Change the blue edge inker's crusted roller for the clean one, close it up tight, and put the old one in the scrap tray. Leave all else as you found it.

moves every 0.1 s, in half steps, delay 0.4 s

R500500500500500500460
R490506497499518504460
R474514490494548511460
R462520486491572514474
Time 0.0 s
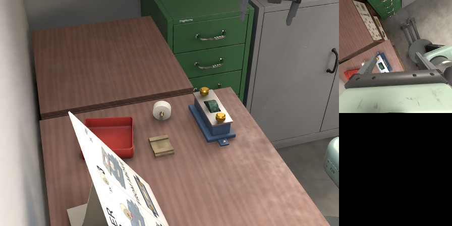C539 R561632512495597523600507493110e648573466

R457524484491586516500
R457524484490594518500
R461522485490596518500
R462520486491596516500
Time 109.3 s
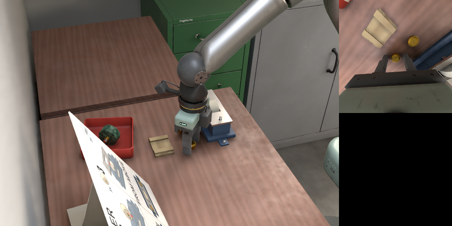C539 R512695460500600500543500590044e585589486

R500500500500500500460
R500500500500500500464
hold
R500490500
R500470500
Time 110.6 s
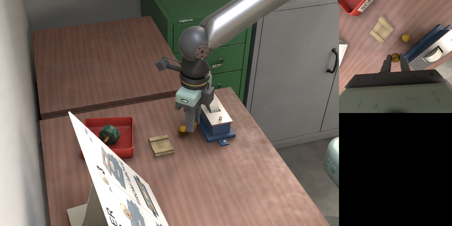C539 R513679462500600500544500590023e593585484

R526504596501512498500
R523508587501510498500
R517516566500508500500
R511528537
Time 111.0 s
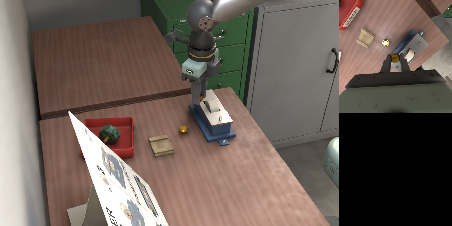C539 R518672480500600500551501586023e602581487

R503528516
hold
hold
hold
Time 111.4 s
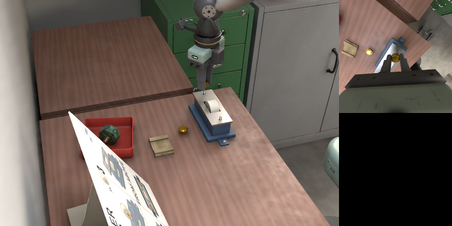C539 R523675500500600499558500581023e606581491

hold
R501508498
R503516499
R503516499
R500512500
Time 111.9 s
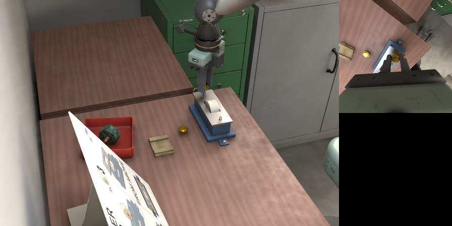C539 R523677501500600500558500581023e605581492

hold
R500504500
hold
hold
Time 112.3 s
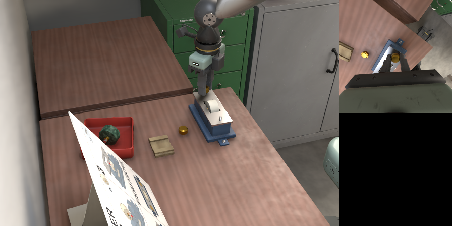C539 R523680500500600500558500582023e604582492

R500504500500544500500
R500504500500588500500
R500504500500602500500
R500504500500604500500
R502504501500604500500e495500488
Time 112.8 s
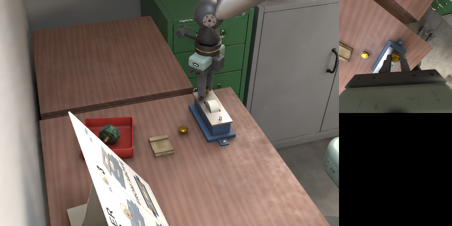C539 R523680501500600500558500582023e604582492

R502504501500604500500
R502504501500604500500
R502504501500604500500
R504504501500604500500
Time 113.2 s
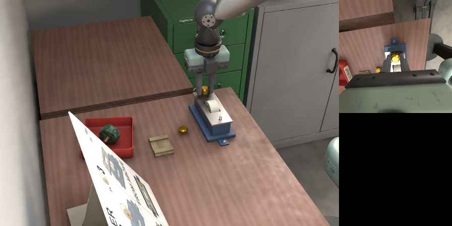C539 R523680500500600500599500514023e603581488

R504504501500604500500
R504504501500604500500
R504504499500604500500
R504504499500604500500
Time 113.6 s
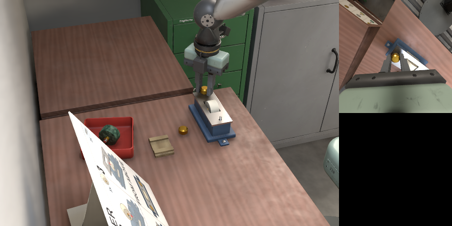C539 R523680500500600500580500440023e602581485

R504504499500604500500
R504504499498604499500
R504504499498604499500
R505504497498604499500
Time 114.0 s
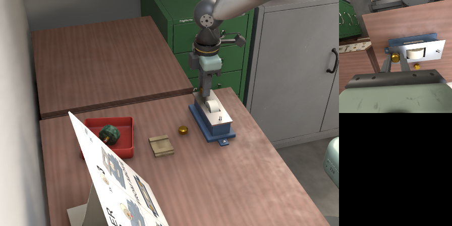C539 R523680501499600500514500401023e601580481

R505504497498602499500
R503504497498602499500e497500495
R503504497498604499500
R503504497498604499500
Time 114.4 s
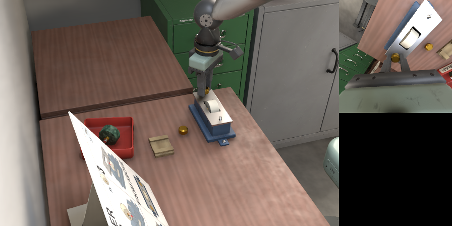C539 R523680501499600500447500415023e600580478

R503504497498604499500
R503504497498604499500
R501504496500604500500
R501504496500604500500
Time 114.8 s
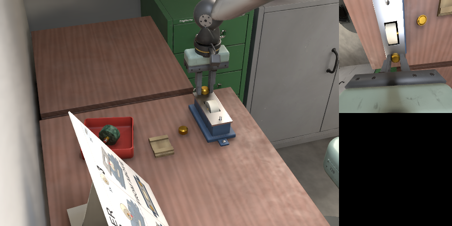C539 R523680501500600501401500486023e600580476

R501504496499604502500
R501504496499604502500
R501504498500596500500
R501504498500560500500
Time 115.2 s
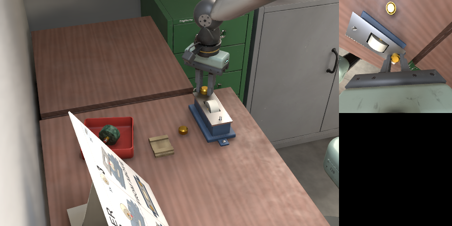C539 R523681501500600500420500561023e598580473

hold
hold
hold
R501504498500500500512
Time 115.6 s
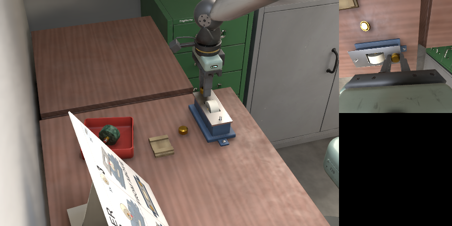C539 R523681501500600500480500598023e597580470

hold
hold
hold
R500500500500478500500
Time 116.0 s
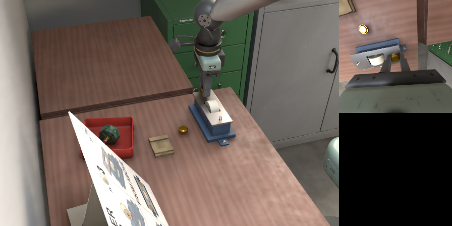C539 R523681501500600500483500599029e597580469

R500500500500436500500
R499500502500408500500
R499500502500398500500e506498521
R500500500500398500500
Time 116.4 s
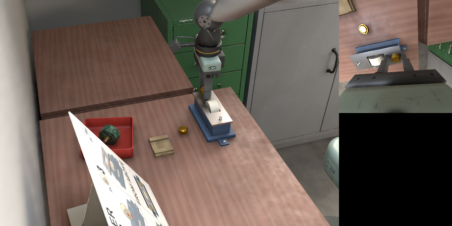C539 R523681500500600500483500599035e597580469

R500500500498398499500
R499500497498398499500
R500500500500398500500
R500498500500398500500
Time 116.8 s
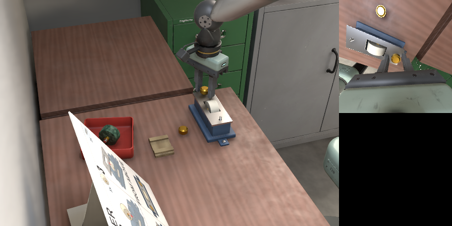C539 R523681501500600500423500563035e598580472

R500500500500398500500
R500500500500398500500
R500500500500398500500
R500500500500398500500
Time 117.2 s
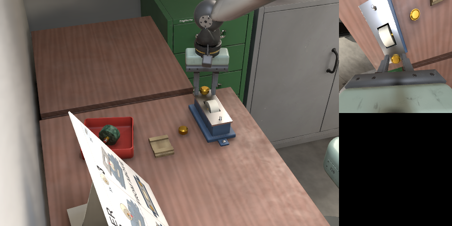C539 R523681501500600500400500490035e599580475

R500500500500398500500
R500500500500398500500
R500500500500398500500e507502519
R500498500500398500500
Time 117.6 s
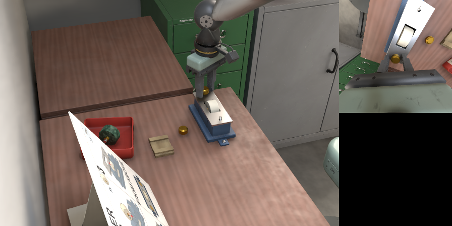C539 R523681500500600500429500429035e600580477

R499498502500398500500
R498500499500398500500
R500500500500398500500
R500500500500398500500
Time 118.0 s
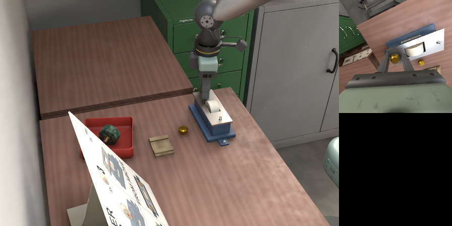C539 R523681500500600500510500401035e601580481

R500500500500398500500
R500500500500398500500
R500500500500398500500
R500500500500398500500e505504523
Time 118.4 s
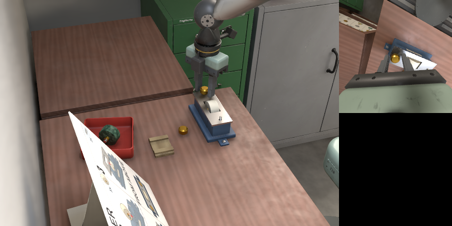C539 R523681500500600500578500437035e602580484

R500500500500398500500
R501500503500400500500
R500500500500398500500
R500500500500422500500
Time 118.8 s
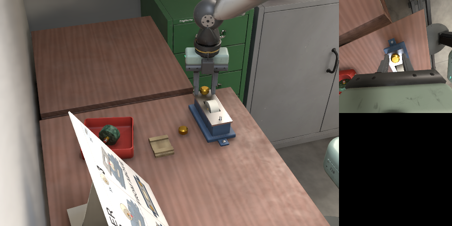C539 R523681501500600500599500510035e603581487

R500500500500464500500
hold
hold
R500500500499500502465
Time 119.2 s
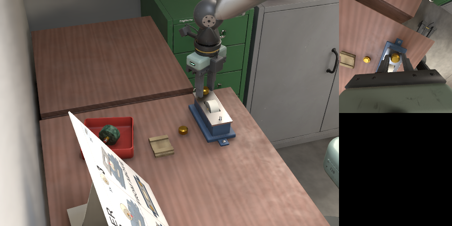C539 R523681501500600500565500576035e604582492

hold
hold
R500500500
R500500500500508500500
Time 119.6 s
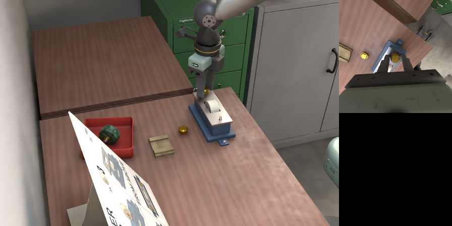C539 R523681501500600500558500581035e604582493

R500500500500544500500
R500500500500582500500
R500500500500598500500
R500500500500602500500
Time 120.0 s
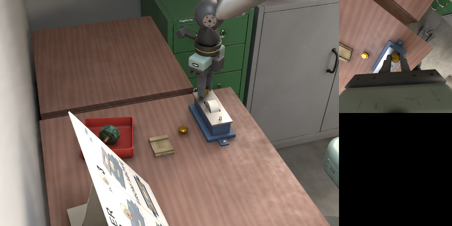C539 R523681501500600500559500581023e604582493

R500500500500602500500
R502500501500602500500
R502500501500602500500
R502500501500602500500
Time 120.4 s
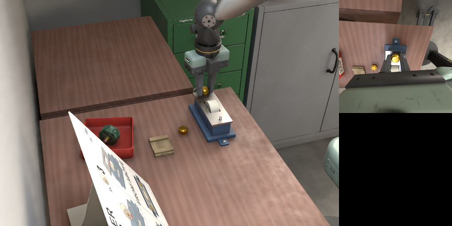C539 R523681501500600500595500532023e604581489

R502500501500602500500
R502500501500602500500e498500493
R502500501500602500500
R502500501500602500500
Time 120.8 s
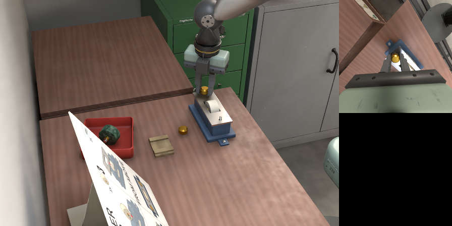C539 R523681501500600500594500465023e602581485

R502500501500602500500
R502500501500602500500
R503500499500602500500
R503500499500602500500
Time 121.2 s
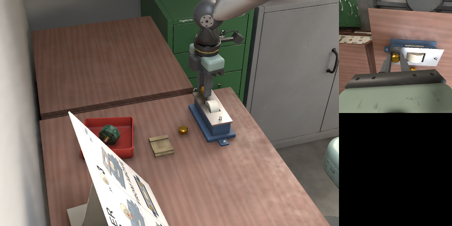C539 R523681501500600500532500405023e602580483

R503500499500602500500
R503500499500602500500
R503500499500602500500
R503500499500602500500
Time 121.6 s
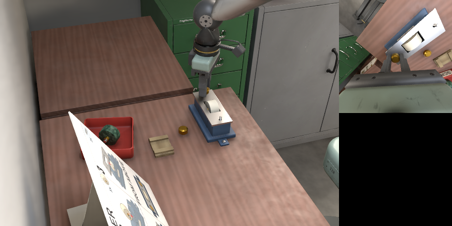C539 R523681501500600500465500406023e600580479

R503500499500602500500
R501500498500602500500
R501500498500602500500
R501500498500602500500e500498494
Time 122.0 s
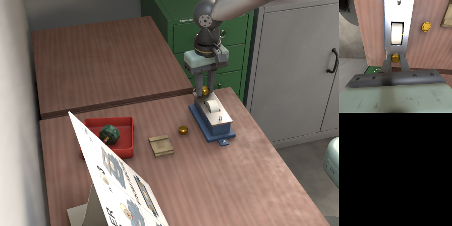C539 R523681501500600500405500468023e599580476

R501500498500602500500
R501500498500602500500
R501500498500602500500
R501500498500594500500
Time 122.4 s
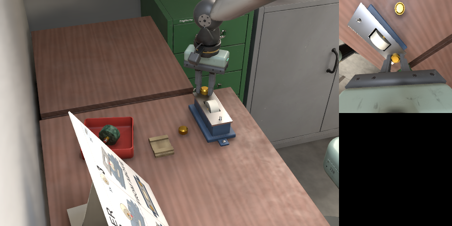C539 R523681501500600500410500544023e598580473

R500500500500558500500
R500500500500520500500
hold
hold
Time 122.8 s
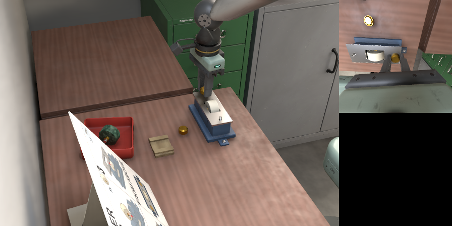C539 R523681501500600500459500591023e598580471

R500500500500500500512
hold
hold
hold
R500500500500476500500
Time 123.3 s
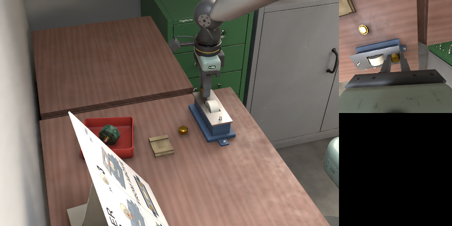C539 R523681501500600500484500599023e597580470

R500500500500434500500
R500500500500408500500
R500500500500400500500
R500500500500398500500
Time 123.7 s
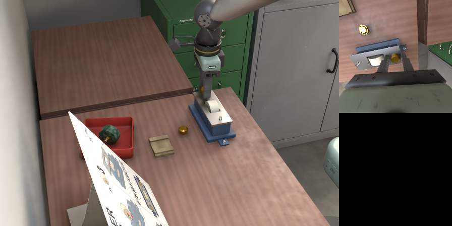C539 R523681501500600500481500598035e597580470

R500500500500398500500
R500500500500398500500
R500500500500398500500
R500500500500398500500
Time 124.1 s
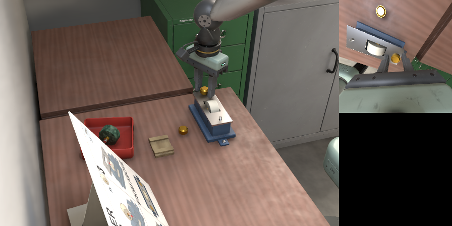C539 R523681501500600500429500571035e598580472

R500500500500398500500e507500519
R500500500500398500500
R500500500500398500500
R500500500500398500500
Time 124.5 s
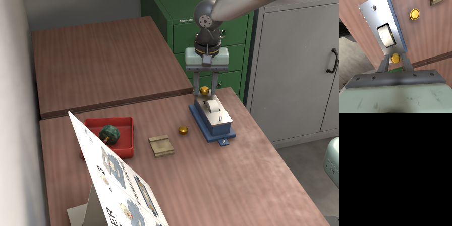C539 R523681501500600500400500490035e599580474

R500500500500398500500
R500500500500398500500
R500500500500398500500
R502500501500398500500
